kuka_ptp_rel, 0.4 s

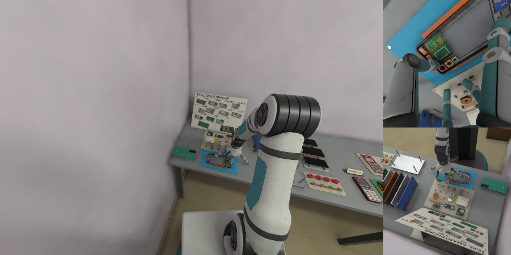R joints 13 27 121 -1 24 4, 524 -105 24, 14 -4 -99, 95 -28 14, 68, tips 0 -38 142, 111 -36 131, 26 35 146, -26 35 147, -111 -36 131. Torso joints 633. Base. Camera 19 185 781, 73 -2 -68, -3 -100 0

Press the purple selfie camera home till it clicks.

PTP_REL {A1 -0.05, A2 -3.47, A3 0.43, A4 0.20, A5 3.01, A6 -0.17}
GRIP(74.9)
SET_thumb({thumb_x 0.0, thumb_y -4.3, thumb_z 2.1})
